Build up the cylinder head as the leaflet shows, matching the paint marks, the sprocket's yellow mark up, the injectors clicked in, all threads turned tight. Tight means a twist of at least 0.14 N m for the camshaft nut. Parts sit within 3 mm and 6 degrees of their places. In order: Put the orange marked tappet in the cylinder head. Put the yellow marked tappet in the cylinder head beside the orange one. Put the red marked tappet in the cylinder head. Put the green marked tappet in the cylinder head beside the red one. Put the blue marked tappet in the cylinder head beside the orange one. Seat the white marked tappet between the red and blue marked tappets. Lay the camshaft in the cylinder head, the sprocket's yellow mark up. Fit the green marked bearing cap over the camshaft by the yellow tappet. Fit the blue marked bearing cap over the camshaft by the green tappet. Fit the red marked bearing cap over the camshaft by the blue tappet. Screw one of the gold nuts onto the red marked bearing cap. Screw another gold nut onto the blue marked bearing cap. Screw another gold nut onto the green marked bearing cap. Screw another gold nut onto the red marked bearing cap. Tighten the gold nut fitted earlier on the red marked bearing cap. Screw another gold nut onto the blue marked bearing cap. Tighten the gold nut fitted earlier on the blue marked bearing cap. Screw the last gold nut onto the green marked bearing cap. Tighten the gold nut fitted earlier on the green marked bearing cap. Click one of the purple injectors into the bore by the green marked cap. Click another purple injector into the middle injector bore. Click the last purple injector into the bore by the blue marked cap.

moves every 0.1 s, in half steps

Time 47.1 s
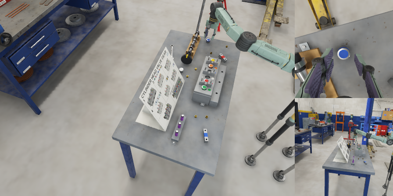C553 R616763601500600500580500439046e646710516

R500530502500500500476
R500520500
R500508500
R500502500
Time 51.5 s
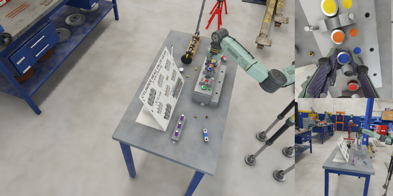C553 R595744495500600500580500439029e652702427

R500518500
R500512500
hold
hold
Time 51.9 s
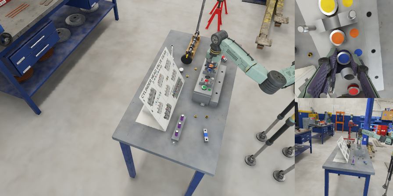C553 R595747495500600500580500439029e652703427

R500500500500500500510
R500500500500500500508
hold
hold
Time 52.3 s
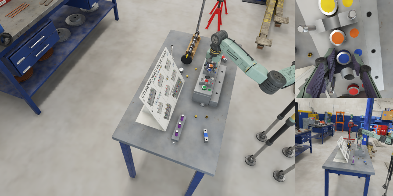C553 R595747495500600500580500439037e652703427

hold
hold
R500470500
R500438500e504468511
R502416500e506454518
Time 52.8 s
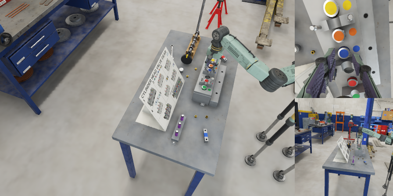C553 R595738495500600500580500439037e652700428

R504414501500500500509e506456520
R517426514e506462518
R535448533e505470515
R563468554e503476515
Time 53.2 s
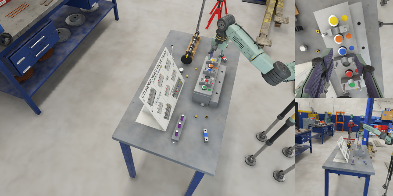C553 R601724500500600500580500440046e653692431

R584478571e502476517
R594486580e501476521
R596490582e497476528
R594496580e495478532
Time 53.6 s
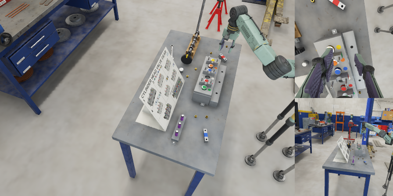C553 R621721517499600500580500439046e653687436

R589502575e494480534
R569514557e494490527
R543522537
R521516517
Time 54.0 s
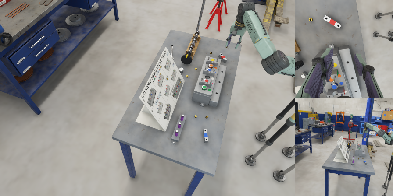C553 R633724528500600500580500440046e652684442

R507506506
hold
hold
B500501501
B502503505
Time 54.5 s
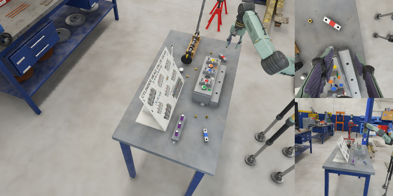C553 R634724528500600500580500440046e652684442

B504507511
B507511517
B509514522
B511518527
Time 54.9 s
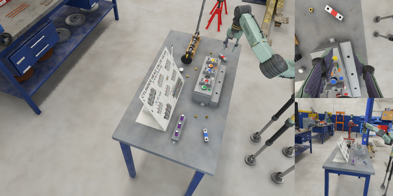C553 R627724521500600500582500443046e647684435

B513521533
B515525538
B516528543
B518531548
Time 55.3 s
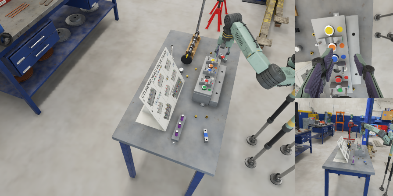C553 R606724498500600500588500453046e637684416

B519533552
B521536556
B521538558
B522540561
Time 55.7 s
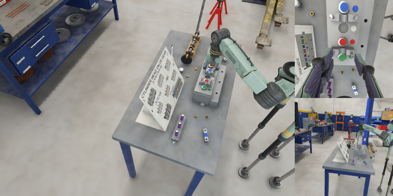C553 R586724469500600500594500466046e627685388

B524543566
B525543567
B525545569
B525546571
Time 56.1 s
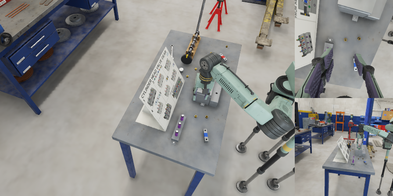C553 R563724417500600500599500487046e621685351

B526547572
B527548573
B527548573
B526547571
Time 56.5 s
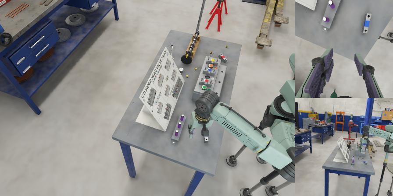C553 R552725363500600500600500509046e623685311

B526547572
B524545569
B524543567
B524542565
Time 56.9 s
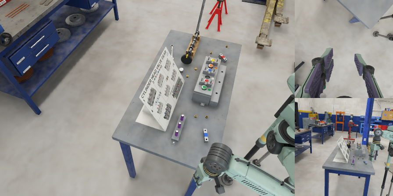C553 R552725315500600500596500527046e633685274

B524541563
B522540561
B521538558
B519534552
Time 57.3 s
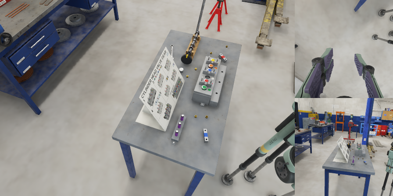C553 R561725268500600500590500545046e648685243

B518531548
B517528545
B516526540
B514523535
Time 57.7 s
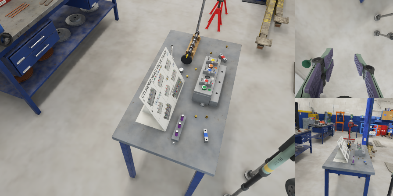C553 R574724234500600500582500557046e662685223

B511519529
B509515524
B507511518
B505508513
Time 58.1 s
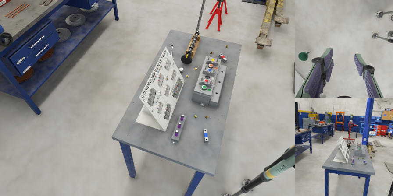C553 R584724214500600500577500564046e672685212

B503504508
B502502501
B505503495
B510506489
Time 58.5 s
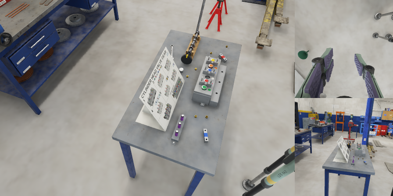C553 R585724212500600500577500564046e672685210

B517509483
B523512477
B529515470
B534518465
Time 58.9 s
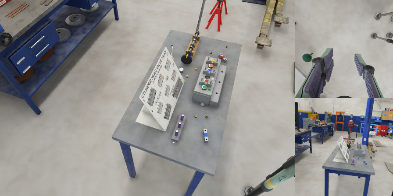C553 R573724210500600500581500559046e661684202

B539521460
B543523456
B549525450
B552526446
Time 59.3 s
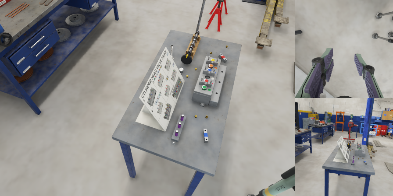C553 R551724208500600500588500548046e637684189

B555527443
B559529439
B563531436
B564532435
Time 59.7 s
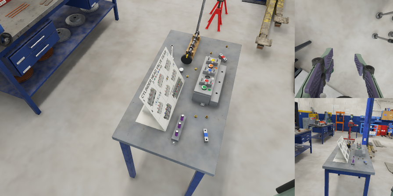C553 R521724211500600500595500532046e602684178

B566532433
B565532433
B566532432
B566532432
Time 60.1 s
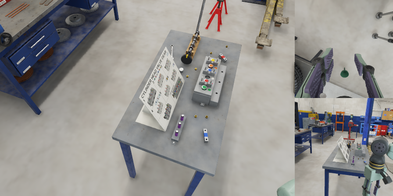C553 R488724221500600500599500512046e560684172

B566532434
B565532434
B563531436
B558529440
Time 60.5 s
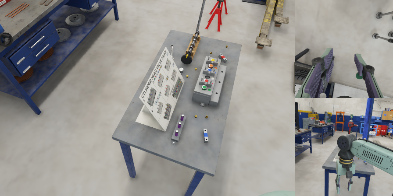C553 R457725237500600500600500492046e519684175

B555527444
B552526446
B548524450
B544523454
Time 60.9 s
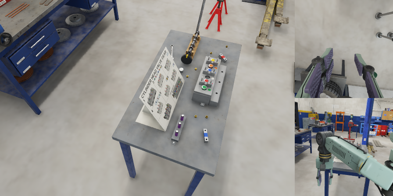C553 R436725255500600500597500476046e487684183

B539521460
B534518465
B529515470
B523512476
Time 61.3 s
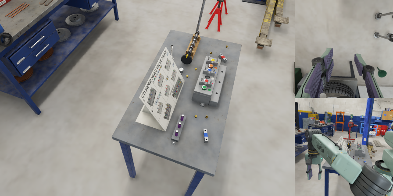C553 R423725268500600500594500466046e466684192

B517510482
B512507487
hold
B503501497
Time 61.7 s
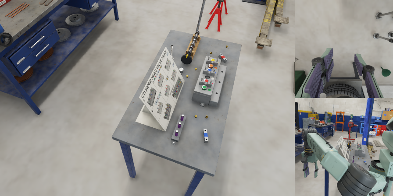C553 R419725274500600500592500462046e458684195

B505503496
B510506491
B516509487
B521512483
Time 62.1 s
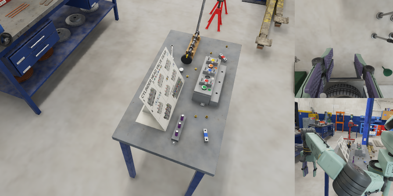C553 R416724277500600500592500460046e453684197

B526515479
B530517475
B536520471
B540522468
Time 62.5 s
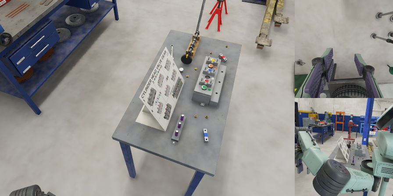C553 R406724286500600500588500453046e437684205

B543524465
B546526462
B551528458
B554529456
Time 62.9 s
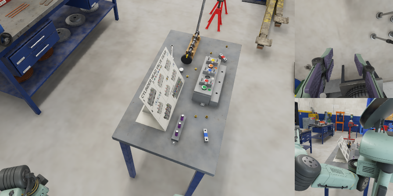C553 R391724303500600500582500443046e413684218

B556530454
B559531452
B561532451
B563533449
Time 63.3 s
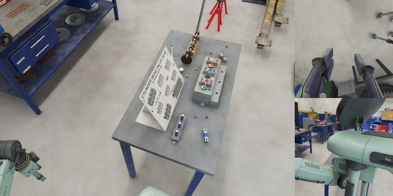C553 R376724326500600500574500432046e386684239

B565534447
B566535446
B567536445
B566535447
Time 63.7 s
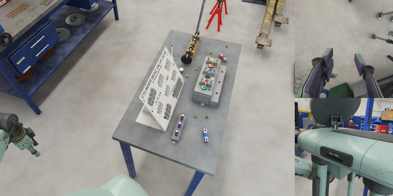C553 R364724350500600500563500423046e359684266

B566535447
B564534447
B564534447
B563533449
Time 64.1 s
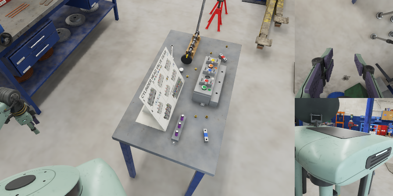C553 R355724383500600500549500413046e337684298

B561532450
B560532451
B556530455
B554529457
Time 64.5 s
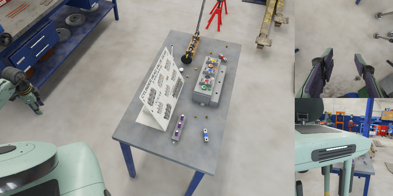C553 R351724408500600500537500407046e321684329

B549527459
B545525462
B542523465
B538521470
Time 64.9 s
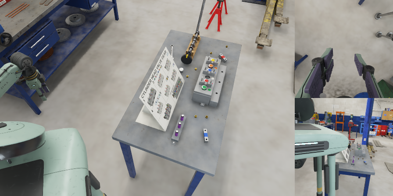C553 R351724433500600500525500403046e312684355

B534519472
B528516477
B524514480
B519511484
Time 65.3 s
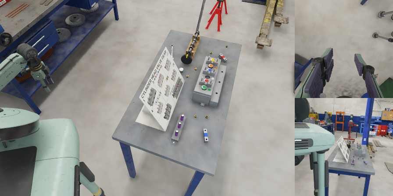C553 R353724448500600500517500402046e308684373

B514508488
B509505492
B504502497
B503502497
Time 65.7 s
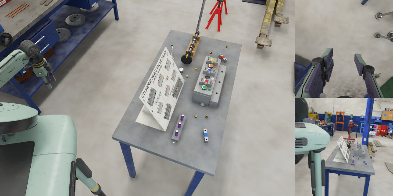C553 R354724453500600500515500401046e307684379

B506503494
B512505488
B518507483
B523509478
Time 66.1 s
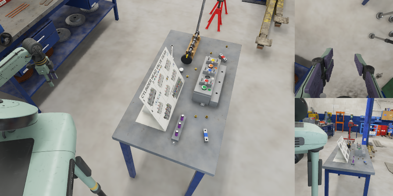C553 R356724458500600500512500401046e307684385

B528511472
B533513467
B538515463
B542517459
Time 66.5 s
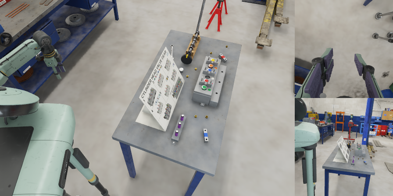C553 R364724473500600500502500400046e308684406

B546518454
B550519450
B555520446
B558521443
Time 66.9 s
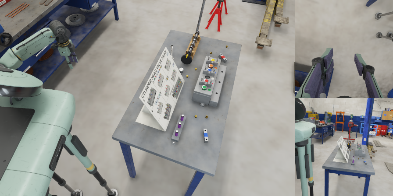C553 R380724495500600500488500401046e315684437

B561522440
B563523438
B565524436
B567524434
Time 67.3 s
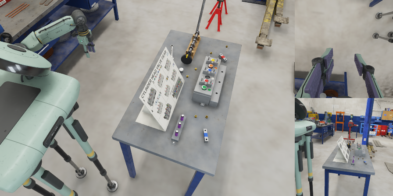C553 R401724516500600500472500404046e329684473

B570525431
B569524432
B570525432
B570525432
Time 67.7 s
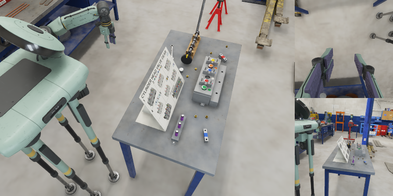C553 R436724540500600500451500413046e353684511

B571526430
B569524432
B569524433
B565523436
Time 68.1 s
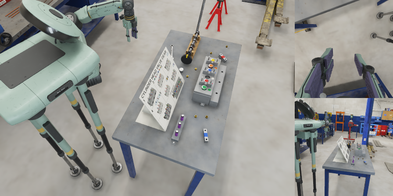C553 R467724553500600500436500423046e385684542

B564523437
B561523439
B559522442
B555521446
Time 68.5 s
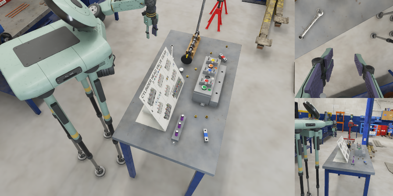C553 R504725561500600500421500438046e417684565

B553520448
B548518453
B545517456
B540515460
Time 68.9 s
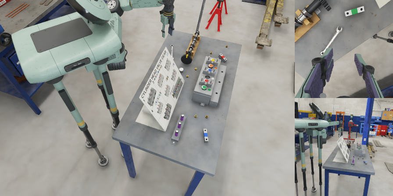C553 R528724561500600500414500449046e445684578

B535514465
B530512470
B525510475
B519508480
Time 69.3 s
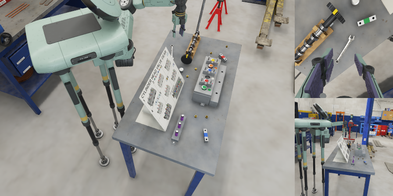C553 R548725559500600500409500459046e464684584

B514506486
B509504492
hold
hold
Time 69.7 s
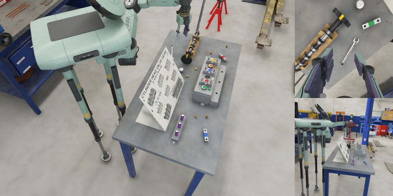C553 R554724559500600500408500461046e470684586

hold
hold
hold
hold
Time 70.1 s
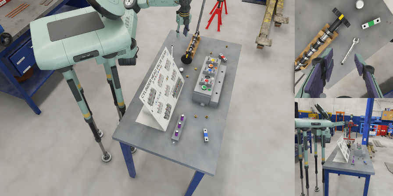C553 R553724559500600500408500461046e470684586

hold
R499520487500510500500
R500544473500522500500
R500570457500534500500e515534514
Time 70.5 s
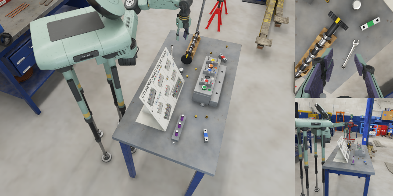C553 R553729556500600500405500468046e471687587

R499582442500544500500e523538514
R500574430500554500500e534538512
R500554424500558500500e542532506
R499534418500562500500e549524499
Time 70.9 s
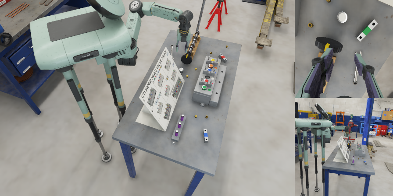C553 R553745540500600500401500511046e478695589

R500522414500566500500e557522495
R500526414498568500500e560522492
R499540419498562500500e560528490
R499546444500544500500e545528494
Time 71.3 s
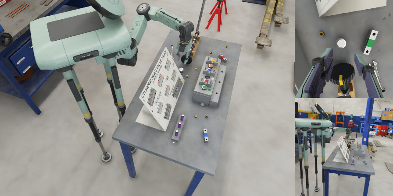C553 R553752522500600500416500555046e491699588

R499542469500524500500e525522498
R499524487
R500508498498502500500
hold
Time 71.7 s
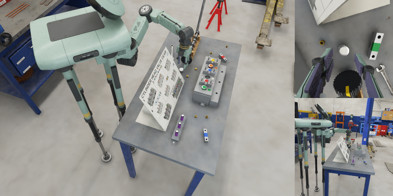C553 R553756520500600500420500561046e494702587

hold
R502514500
R502530500
R500538500
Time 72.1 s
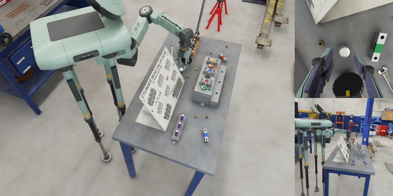C553 R554761520500600500420500560046e494704588

R500538500
R500536500e504514501
R502530500500500500476e502508500
R500518500
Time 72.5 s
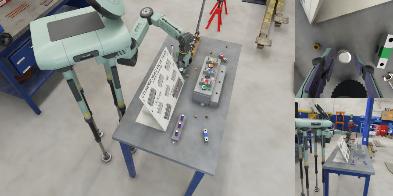C553 R554768520500600500420500561043e495708588

R500508500
hold
hold
hold
